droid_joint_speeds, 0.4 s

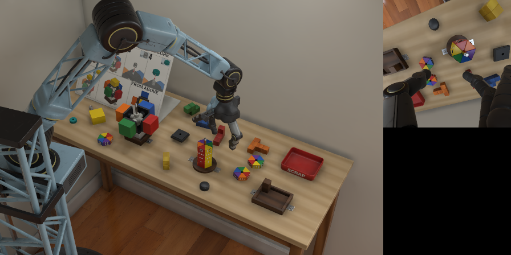R joints 71 33 25 105 -19 46 -94, 456 -515 141, 1 -1 -100, 55 83 0, 75, tips 0 -50 176, 30 125 157, 0 48 178, -30 125 157. Torso joints 472. Camera -988 -895 1475, 71 25 -66, 33 -94 0

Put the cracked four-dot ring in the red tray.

[-0.03, -0.20, -0.03, 0.32, 0.10, -0.14, 0.31, 0.50, 0.000, 0.000, 0.000, 0.000, 0.000, 0.000, 0.000, 0.000, 0.000, 0.000, 0.000, 0.000, 0.000]
